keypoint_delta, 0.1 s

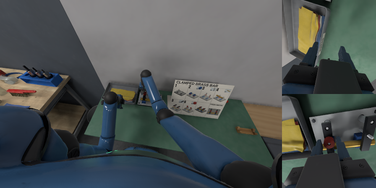R 35 689 500, 0 100 1, 99 0 -11, 39. L -155 648 370, 5 93 37, -6 37 -93, 58. Base. Head 9 54. Camera 1621, 0 81 58, 100 0 0

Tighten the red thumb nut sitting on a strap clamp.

R500500500503499475497499527
